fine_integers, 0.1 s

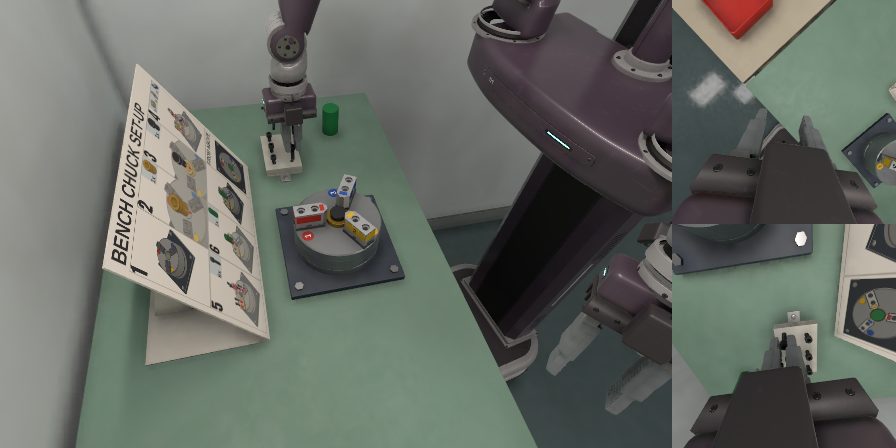R 458 -265 87, 0 0 -100, 100 -10 0, 11. L 337 347 230, 31 17 -94, 49 -87 0, 48. Base. Camera 633 372 624, -26 -58 -77, -93 37 4
45813,-26521,8718,23243,21117,-18,1070,33659,34676,22997,-29104,-7668,-5248,4786,0,0,0

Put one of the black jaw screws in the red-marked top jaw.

46286,-22155,11103,19954,24254,-16,0,33669,34693,22977,-29111,-7668,-5252,4786,-3,2,-1
